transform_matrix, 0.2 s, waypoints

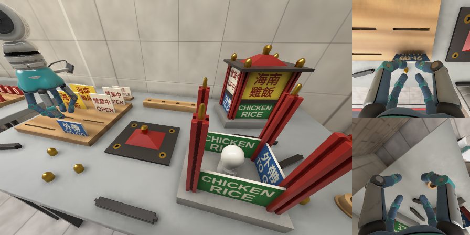R 388 -417 130, 1 0 -100, -19 98 0, 55, tips 0 -34 123, 34 0 123, 0 34 123, -34 0 123. L 365 439 115, -1 -1 -100, 74 -67 0, 28, tips 0 20 123, 20 0 123, 0 -21 123, -21 0 123. Base. Head 15 35. Camera 162 23 306, 79 21 -57, 26 -97 0
right matrix: -0.982 -0.188 0.010 0.388 -0.188 0.982 0.003 -0.417 -0.011 0.001 -1.000 0.130; gripper: 0.055; thumb: 0.000 -0.034 0.123; index: 0.034 0.000 0.123; middle: 0.000 0.034 0.123; ring: -0.034 0.000 0.123
left matrix: 0.671 0.741 -0.006 0.365 0.741 -0.671 -0.012 0.439 -0.013 0.004 -1.000 0.115; gripper: 0.028; thumb: 0.000 0.020 0.123; index: 0.020 0.000 0.123; middle: 0.000 -0.021 0.123; ring: -0.021 0.000 0.123
base: 0.000 0.000 0.000
head: 0.261 0.612

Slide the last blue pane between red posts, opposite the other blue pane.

right matrix: -0.982 -0.188 0.010 0.388 -0.188 0.982 0.003 -0.417 -0.010 0.001 -1.000 0.130
left matrix: 0.671 0.741 -0.005 0.365 0.741 -0.671 -0.012 0.439 -0.013 0.004 -1.000 0.086; index: 0.021 0.000 0.123
head: 0.260 0.612
